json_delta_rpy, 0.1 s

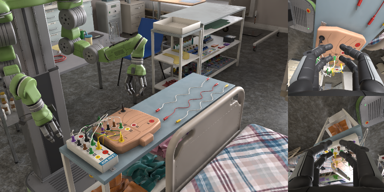R 518 -250 160, 13 26 -96, -90 43 -1, 17, tips 18 -17 147, 18 16 146, -18 16 147, -18 -17 147. L 506 225 159, 10 -27 -96, 94 33 0, 16, tips 18 16 147, 18 -16 146, -18 -17 147, -18 16 147. Base. Camera 1455 -692 855, -61 63 -48, 73 68 -3

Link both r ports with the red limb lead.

{"right": {"position": {"x": -9.6, "y": -11.7, "z": 2.8}, "rotation": {"roll": 0.7, "pitch": -0.7, "yaw": -0.1}}, "left": {"position": {"x": -6.1, "y": 16.3, "z": 3.3}, "rotation": {"roll": -0.7, "pitch": -0.6, "yaw": 1.6}}}
